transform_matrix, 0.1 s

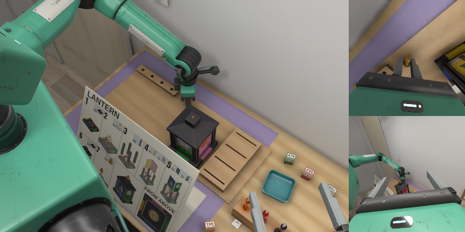R 394 -329 472, 47 88 -7, 88 -47 1, 110. L 550 184 38, 1 0 -100, -58 -82 0, 21. Camera 145 -396 1035, 28 47 -84, 82 -57 -5
right matrix: 0.024 0.882 0.470 0.394 0.067 -0.471 0.880 -0.329 0.997 0.011 -0.070 0.472; gripper: 0.110
left matrix: 0.816 -0.578 0.005 0.550 -0.578 -0.816 -0.003 0.184 0.006 0.000 -1.000 0.038; gripper: 0.021

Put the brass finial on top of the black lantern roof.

right matrix: 0.022 0.882 0.470 0.394 0.068 -0.471 0.880 -0.329 0.997 0.012 -0.070 0.472
left matrix: 0.893 -0.451 0.005 0.543 -0.451 -0.893 -0.002 0.180 0.005 0.000 -1.000 0.066; gripper: 0.000
